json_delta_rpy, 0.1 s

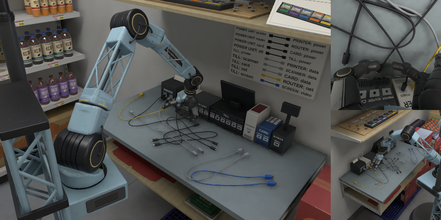R 725 316 17, 3 22 -97, -35 91 20, 26, tips 0 -26 158, 30 124 157, 0 23 160, -30 125 157. Base. Camera -126 -818 851, 47 73 -49, 85 -53 2

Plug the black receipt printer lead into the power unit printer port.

{"arm": {"position": {"x": 2.6, "y": -0.2, "z": -4.5}}}
